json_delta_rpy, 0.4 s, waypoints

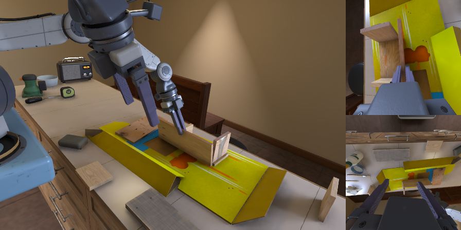R 519 -299 340, 43 9 -90, 8 99 14, 80. L 858 -132 107, 20 -37 -91, -98 -2 -21, 11. Camera 290 -596 494, 68 62 -40, 70 -71 8

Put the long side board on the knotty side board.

{"right": {"position": {"x": -0.1, "y": 0.1, "z": 0.2}}, "left": {"position": {"x": -15.2, "y": -0.7, "z": 27.3}, "grip": 0.00}}
